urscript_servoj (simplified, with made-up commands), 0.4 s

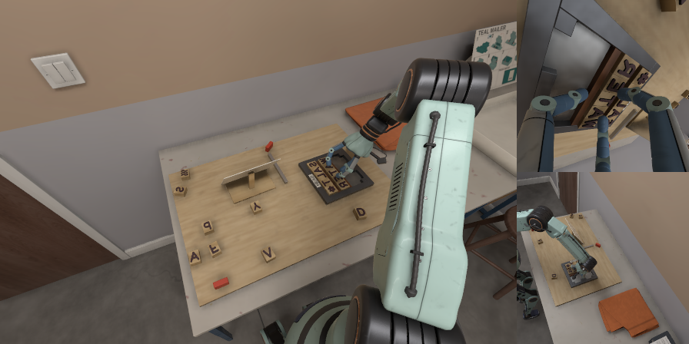R joints 43 51 79 27 69 -149, 414 -293 52, 0 49 -87, 0 87 49, 50, tips 0 -33 147, 29 16 147, -28 16 147. Torso joints 287. Base. Camera 41 180 711, 56 -25 -79, -40 -92 0
servoj([0.7578, 0.8886, 1.3812, 0.4731, 1.2008, -2.6087])
rq_move(165)
set_thumb([0.000, -0.033, 0.147])
set_index([0.029, 0.016, 0.147])
set_middle([-0.028, 0.016, 0.147])
set_torso([0.287])
set_base([0.000, 0.000, 0.0000])

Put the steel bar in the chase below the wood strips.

servoj([0.7252, 0.8285, 1.4217, 0.4637, 1.1847, -2.5666])
rq_move(185)
set_thumb([0.000, -0.028, 0.147])
set_index([0.024, 0.013, 0.147])
set_middle([-0.023, 0.013, 0.147])
